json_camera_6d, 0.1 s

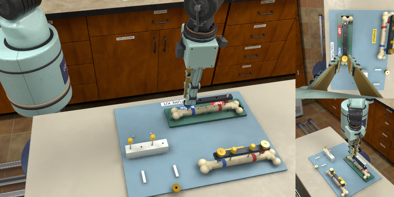R 142 -10 941, 0 70 71, 7 71 -70, 23. Base. Camera 775, 1 -70 -71
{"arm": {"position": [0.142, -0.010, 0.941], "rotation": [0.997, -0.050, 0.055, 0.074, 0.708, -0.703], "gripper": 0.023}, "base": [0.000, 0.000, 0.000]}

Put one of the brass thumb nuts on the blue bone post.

{"arm": {"position": [0.142, -0.010, 0.941], "rotation": [0.977, 0.153, -0.147, -0.212, 0.692, -0.690], "gripper": 0.033}, "base": [0.000, 0.000, 0.000]}
